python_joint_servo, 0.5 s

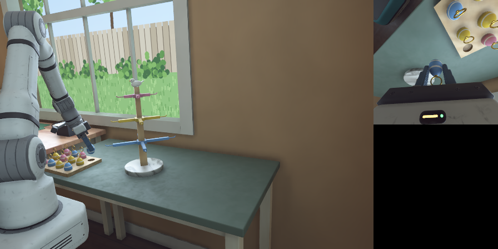R joints -39 28 115 -36 35 99, 498 257 123, 31 -18 -93, 52 86 0, 34. Torso joints 415. Camera -278 -691 487, 84 48 -24, 48 -88 -5
arm.servo_j([-0.679, 0.482, 2.006, -0.623, 0.613, 1.729])
arm.gripper.move(0.034)
torso.move(0.415)

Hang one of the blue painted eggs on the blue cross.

arm.servo_j([-0.590, 0.438, 2.104, -0.654, 0.633, 1.917])
arm.gripper.move(0.029)
